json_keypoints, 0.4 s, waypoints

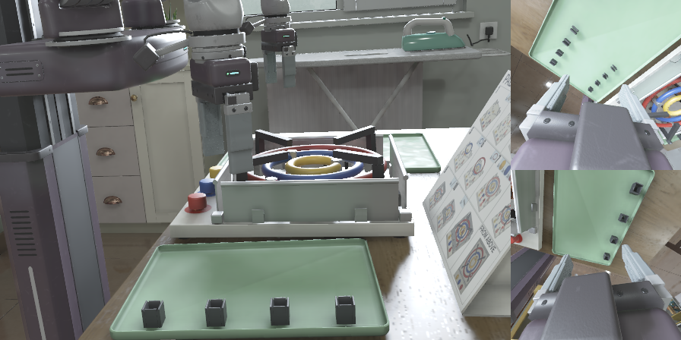R 292 -361 201, 0 0 -100, 48 -88 0, 94. L 317 339 201, 0 0 -100, 48 -88 0, 94. Base. Camera 416 -1059 383, -12 95 -28, 99 10 -7
{"right": {"points": [292.1, -360.6, 321.3, 264.5, -310.9, 201.2, 319.3, -410.8, 201.3]}, "left": {"points": [317.3, 339.3, 321.4, 344.7, 289.5, 201.3, 289.8, 389.4, 201.5]}, "base": [0.0, 0.0, 0.000]}

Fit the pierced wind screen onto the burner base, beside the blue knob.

{"done": true}
